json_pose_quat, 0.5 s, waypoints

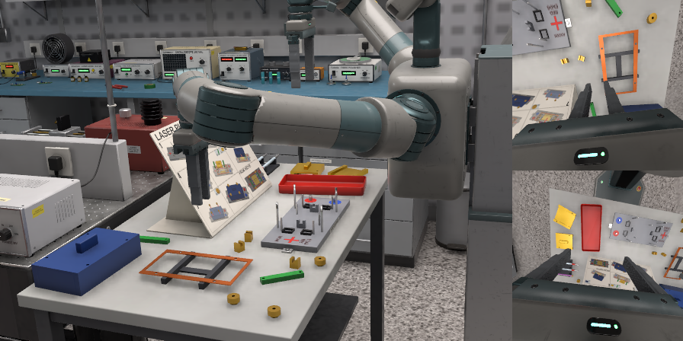R 406 -176 337, 0 0 -100, 0 100 0, 128. L 517 301 148, 0 0 -100, 1 100 0, 30. Base. Camera -103 1553 633, 34 -89 -29, -94 -34 -5
{"right": {"position": [0.406, -0.176, 0.337], "rotation": [0.001, 0.000, -1.000, -0.001], "gripper": 0.128}, "left": {"position": [0.517, 0.301, 0.148], "rotation": [0.002, -0.004, -1.000, 0.000], "gripper": 0.030}, "base": [0.000, 0.000, 0.000]}

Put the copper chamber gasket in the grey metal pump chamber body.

{"right": {"position": [0.406, -0.175, 0.337]}, "left": {"position": [0.499, 0.329, 0.055], "rotation": [0.002, -0.009, -1.000, 0.000]}}
